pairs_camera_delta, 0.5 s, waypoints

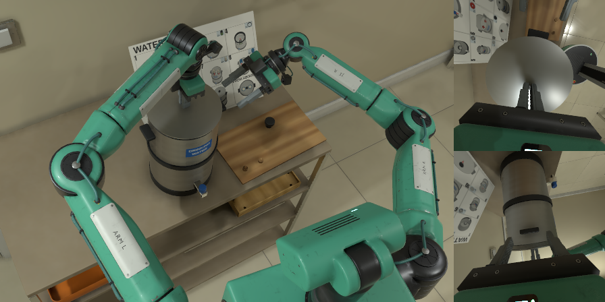R 19 -159 1401, -81 59 9, 50 76 -42, 72. L -108 -127 1307, -10 53 84, 51 75 -42, 5. Base. Camera 1374, 10 -54 -84

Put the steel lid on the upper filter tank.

R: position x=+0 y=+0 z=+0 rotation rx=+0.1 ry=+0.0 rz=+0.0 | L: position x=-1 y=+7 z=+11 grip=-5 | base forward=+0 left=+0 turn_left=+0.0
